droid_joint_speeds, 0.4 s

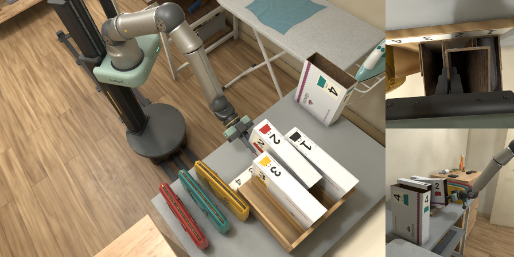R joints 14 56 -10 97 19 -39 -1, 708 -311 98, 75 -54 -38, 58 81 0, 3. Torso joints 546. Base. Camera 762 -808 1142, -26 44 -86, 95 29 -13

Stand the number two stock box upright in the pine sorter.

[0.07, 0.30, -0.02, -0.51, 0.02, 0.31, -0.03, 0.84, 0.000, 0.000, 0.000, 0.000]
